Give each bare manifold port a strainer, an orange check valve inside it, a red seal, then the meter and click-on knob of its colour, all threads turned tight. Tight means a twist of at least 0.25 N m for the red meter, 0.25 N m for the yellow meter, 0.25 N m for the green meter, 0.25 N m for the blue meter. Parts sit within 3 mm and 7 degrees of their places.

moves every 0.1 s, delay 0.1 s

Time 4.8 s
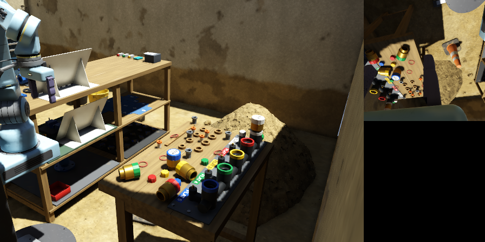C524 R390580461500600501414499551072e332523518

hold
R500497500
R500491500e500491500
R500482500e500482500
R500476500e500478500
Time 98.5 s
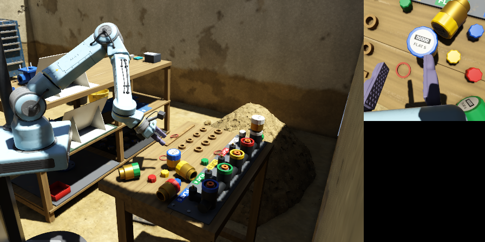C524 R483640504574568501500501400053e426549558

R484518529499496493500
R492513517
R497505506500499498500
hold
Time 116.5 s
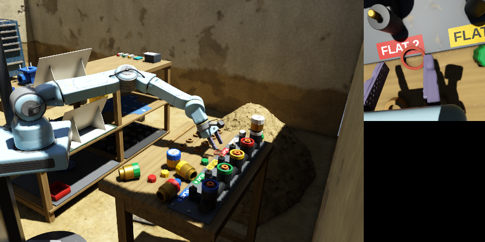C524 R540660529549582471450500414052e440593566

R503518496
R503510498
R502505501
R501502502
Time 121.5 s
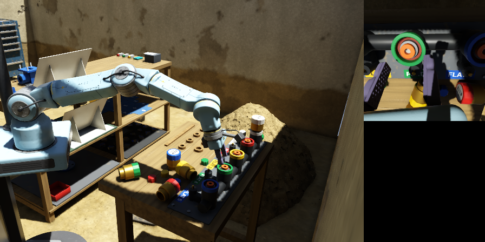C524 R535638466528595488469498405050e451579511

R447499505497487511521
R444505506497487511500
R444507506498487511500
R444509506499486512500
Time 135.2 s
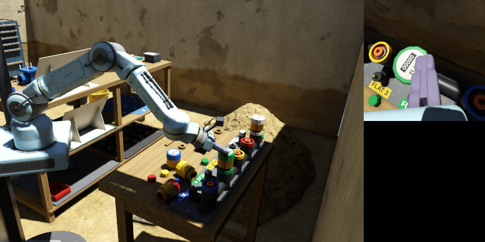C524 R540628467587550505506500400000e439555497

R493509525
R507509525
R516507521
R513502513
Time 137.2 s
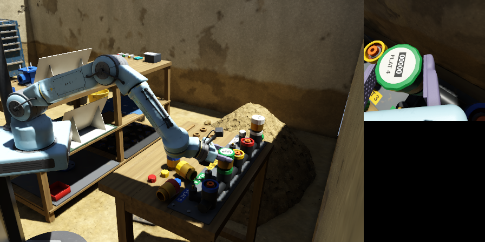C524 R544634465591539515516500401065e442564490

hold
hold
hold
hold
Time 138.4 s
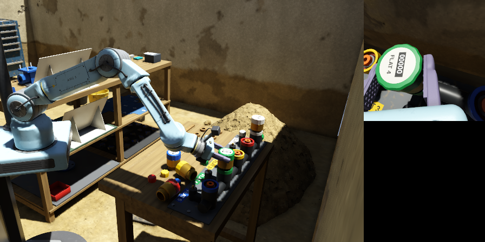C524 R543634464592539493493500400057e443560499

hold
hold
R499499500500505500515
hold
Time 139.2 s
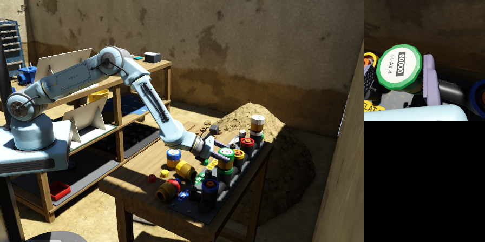C524 R542634464591539488487500401072e443560503

R491472503500500502500
R473484513500499506500e481467505
R462499522500499509500
R458508524501499511500
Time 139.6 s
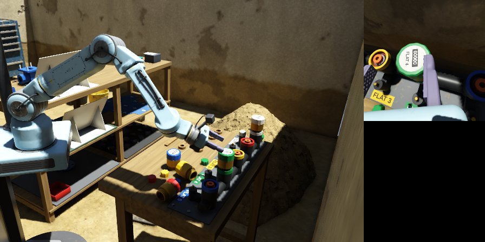C524 R535626468589544489487500401072e438550505

R457514525501499511500
R458517524501499511500
R458518524501499511500
R458519524501499511500
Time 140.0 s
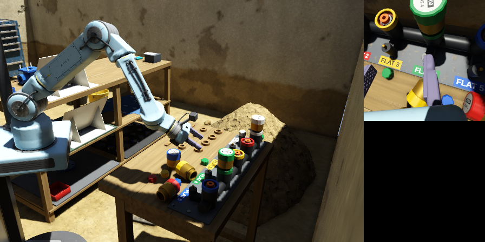C524 R517631480581558491489500401072e431540512

R459521523500499511500
R460523524500499511500
R463524522501499510500e495496509
R471523517501499510500
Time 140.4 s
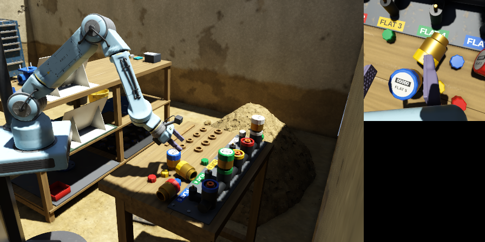C524 R499640491571570493491499400072e427536519

R481518511501499509500
R492510506
hold
hold
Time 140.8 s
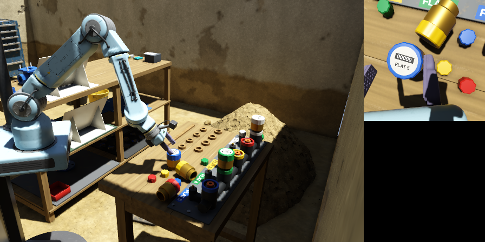C524 R493646495564577495492500400072e426536520

hold
R504513500
R507525500
R507523501
R503513501
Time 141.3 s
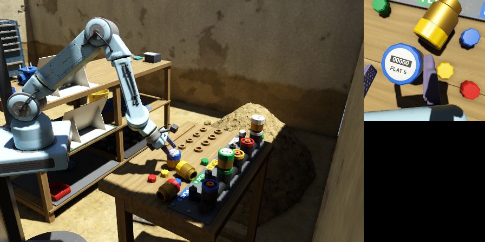C524 R494652495564577495492500400072e430540520

R501505502
R501502504
hold
hold
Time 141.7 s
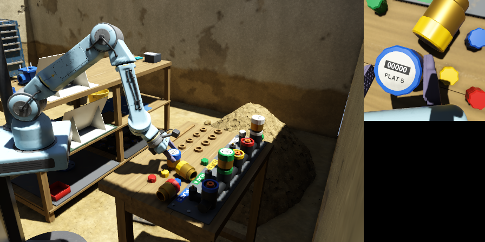C524 R495655496564577495492500400072e433543522

R500500500500500500477
hold
hold
hold
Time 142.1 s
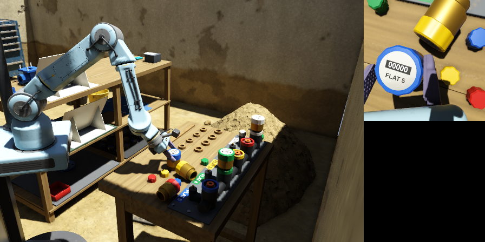C524 R495655496564577495492500400062e433543522

hold
hold
hold
hold
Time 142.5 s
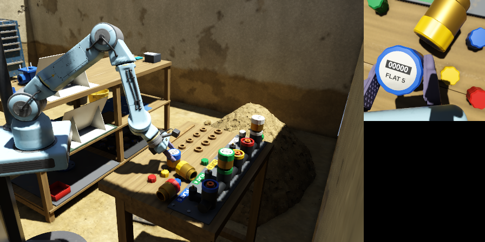C524 R495655496564577495492500400057e433543522

R500488500
R500476499501499500500
R502472495505495499500e484479473
R505474491509490499500e486483456
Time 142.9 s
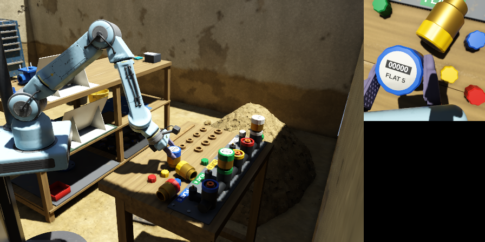C524 R495651496564577495492500400057e430539521

R508475486510488499500e487487445
R508477484510488499500e488492445
R511478480511488498500e492499455
R515479473512487498500e497506462
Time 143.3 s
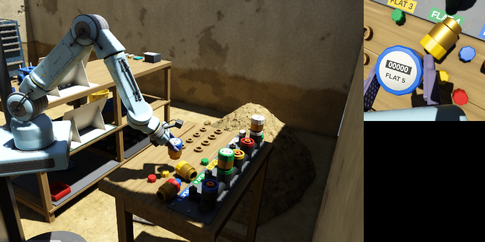C524 R498640491565575516508514401057e423534501

R517480467511487498500
R519482460509489498500
R521484456506491499500
R522488454501494499500
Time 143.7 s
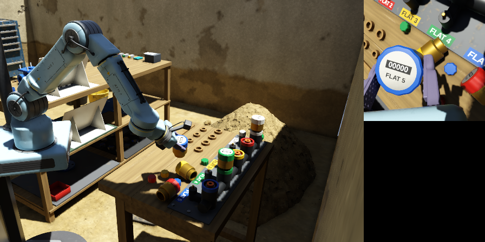C524 R505632477562568539527528408057e423538485

R524490453497498499500
R525492454493502499500
R525494455489505499500
R525498458486507499500
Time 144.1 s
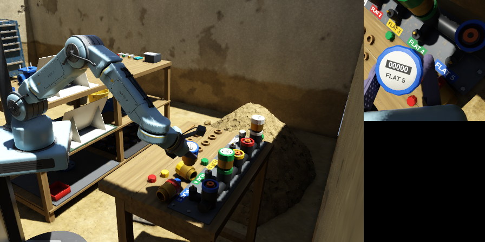C524 R514628456561569539531524408057e427548477

R523500465485508500500
R519502475487507500500
R513502484490506500500
R506501492
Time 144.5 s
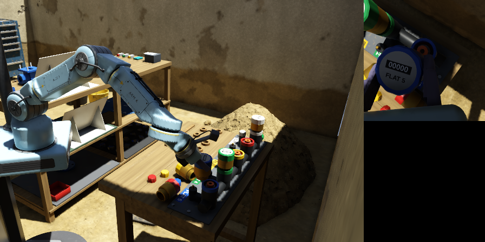C524 R523628440563576518522505402057e433555478

hold
R500498501500500499500
R500499501
hold
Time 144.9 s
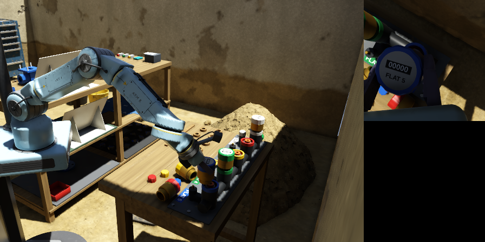C524 R525629438563576512519500402057e434556479

R502501501
R509503504
R513506505
R509506503
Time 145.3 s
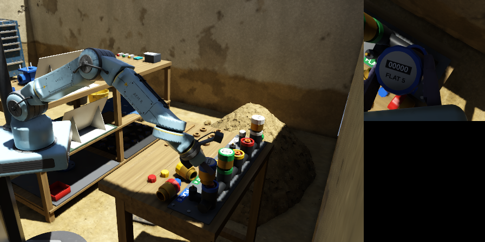C524 R527630439564576512519500402057e435558479

R503505500
R500503500
R500504500
R500503500501500501500
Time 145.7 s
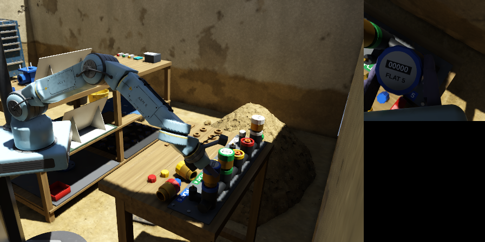C524 R529632439563576512519500402057e437561479

R500502500
hold
hold
R498501500500509500500
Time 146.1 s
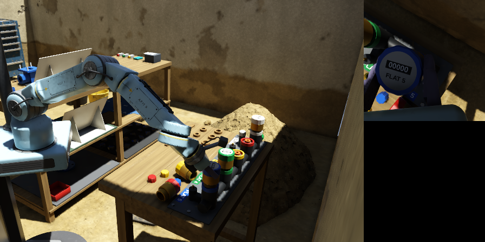C524 R529633439563577513519500402057e437562479

R497501500500517500500
R496501500500520500500
R496502500500518500510
R498502501500511500509
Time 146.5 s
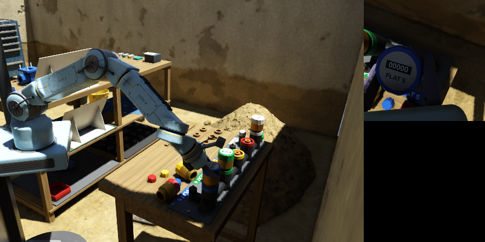C524 R528633439564577500499500400057e438558485

hold
hold
R500498502
R499483500
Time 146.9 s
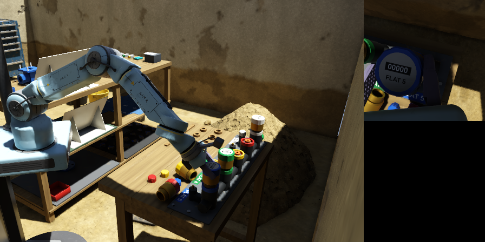C524 R527634438564576493489500401066e438557488

R499468499
R499475501500496498500
R501493503500492496466
R502502504500491496500
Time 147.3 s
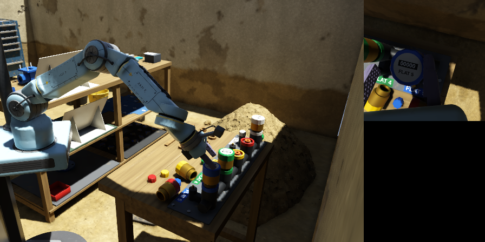C524 R527624439565576495492500400066e436553488

R501501505500491496500
R501501504500494497500
hold
hold
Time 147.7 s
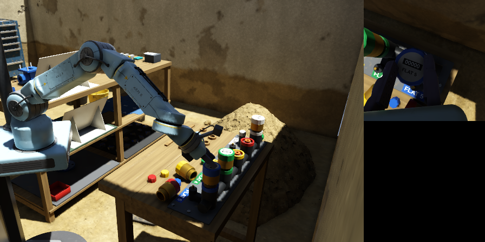C524 R528625440570572503504500400032e434553484

R500501500500500500468
hold
hold
hold
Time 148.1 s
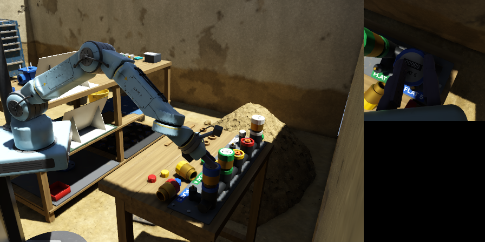C524 R528625440570572503504500400019e434553484

hold
hold
hold
R500506500
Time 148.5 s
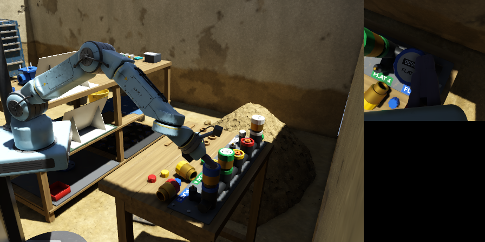C524 R528625440570572503504500400000e434553484

R498511501
R488509507
R480508515
R487508525
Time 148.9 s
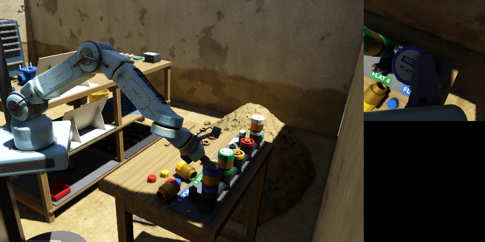C524 R526627441570571502504499400000e433551484

R502508530
R518508523
R527508510
R525508492
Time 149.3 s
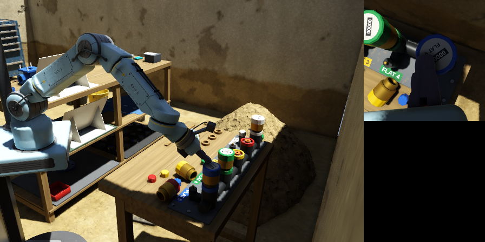C524 R526627450570571502504499400000e432548489

R517507479
R499508474
R483508477
R473508492
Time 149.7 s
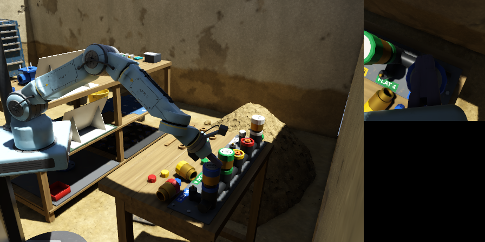C524 R532627444570571503504500400000e436555486

R473508509e486480499
R486508523e492485507
R501508528
R517508523
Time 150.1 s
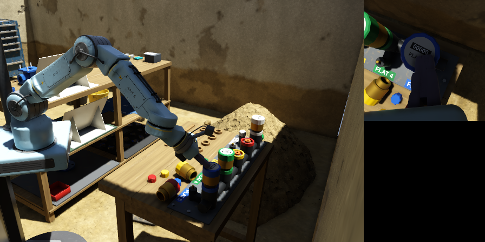C524 R523627445571571502504499400000e431547485

R527508511
R525508493
R516507479
R499508474
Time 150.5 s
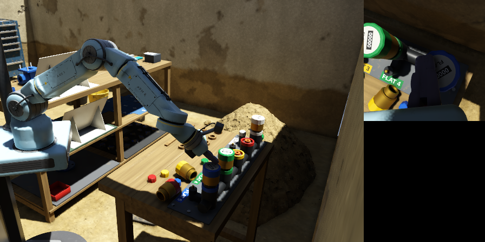C524 R531627449570571503504500400000e435553488

R484508477
R473508491
R472508508500500502500
R485508523
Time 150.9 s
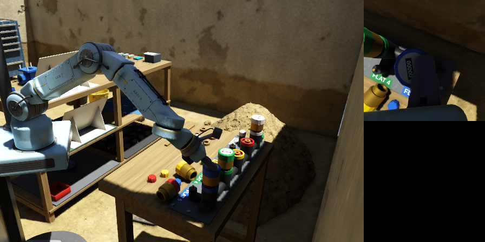C524 R527628441571571503504500400000e433552483

R501508529
R517508523
R527508511
R525508492
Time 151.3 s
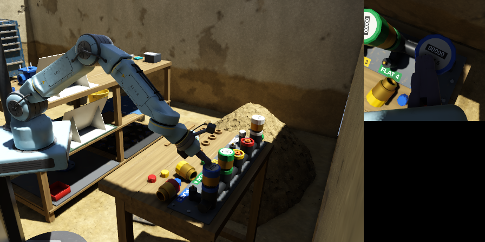C524 R526628450570571502504500400000e432548488

R516508479
R499508474
R484508477
R473508491
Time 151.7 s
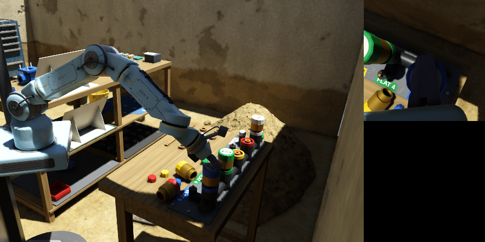C524 R532628444570571503504500400000e436555485

R472508506
R482508510
hold
hold
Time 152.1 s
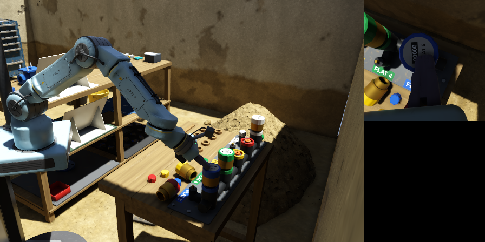C524 R523628444571571503504500400000e431548484

hold
R498508510
R499509520
R508509523
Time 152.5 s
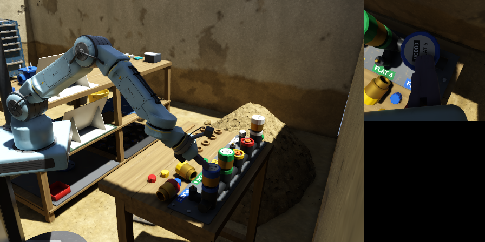C524 R522628445571571502504500400000e431548484

R515508519
R512502511
R505496503500499502530
R504495487500499504500
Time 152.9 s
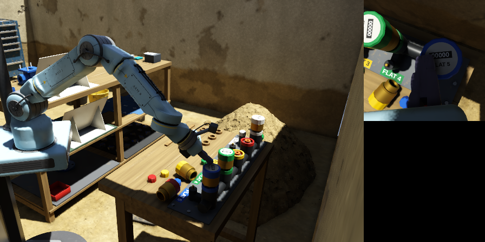C524 R526628451570571502504500400000e433548489

R505496470500500507540
R504501465500500510540
R503501472499500510540
R501500485499500509534
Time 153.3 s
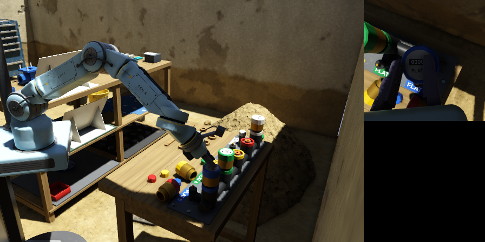C524 R528627442562578503505501400037e436555486

R500502496499500508500
R499512501499500505500
R499522502
R500521502
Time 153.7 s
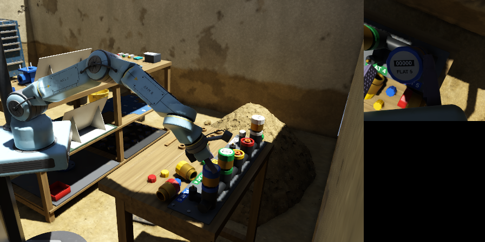C524 R528629438553585503505500400071e439561485

R500512503500500500494
R500505503
R500502502
hold
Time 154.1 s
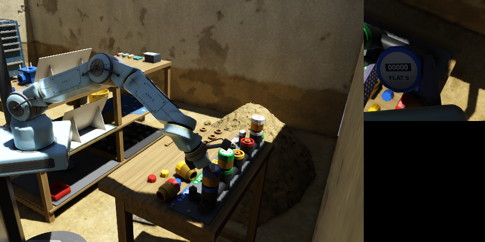C524 R528635439553585502504500400065e440563485

R500501502500500500484
hold
hold
hold
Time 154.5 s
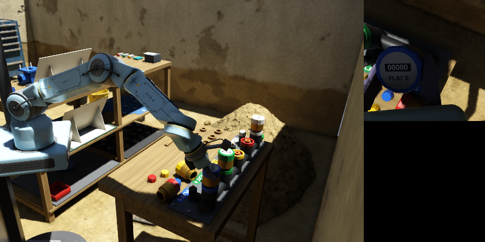C524 R527635439553585502504500400057e440563485

hold
hold
R500500502500501500490
R498500501500508500500
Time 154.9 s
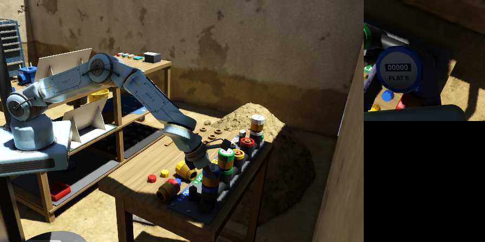C524 R527635439553585502504500400057e440563486

R497500501500515500500
R496500502500519500500
R496500502501519500500
R497500502500514499500
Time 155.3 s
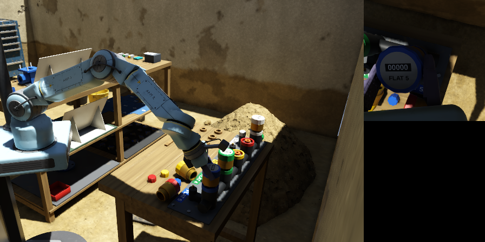C524 R526635439552585493487500401056e441561491

hold
hold
R499500502501505500515
hold
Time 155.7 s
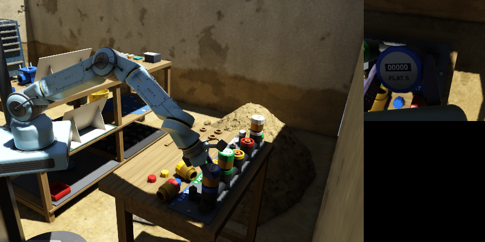C524 R526635439552585489479500402056e441560494

hold
hold
R500498502
R500485501
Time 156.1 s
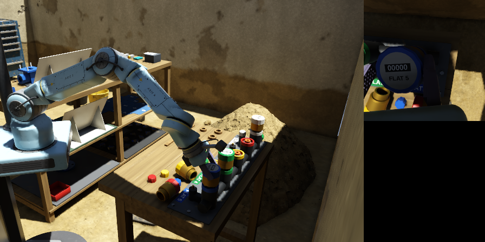C524 R525635438552585487476500403072e442560494

R499471502499499501500
R494467515495494503500
R492474527491487506500
R494486521484475508500e492485513
